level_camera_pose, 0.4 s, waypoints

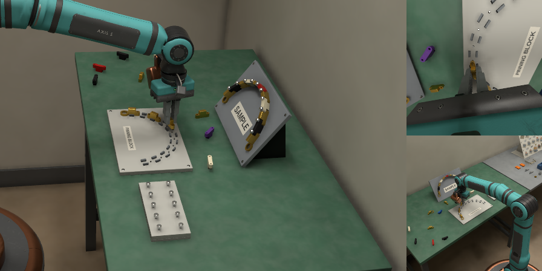R -4 980 1612, 0 100 0, -88 0 -48, 10. Camera 1027, 5 54 84, 100 -9 0
R499745653500600500412500452010

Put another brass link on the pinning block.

R499748653500600500412500453000
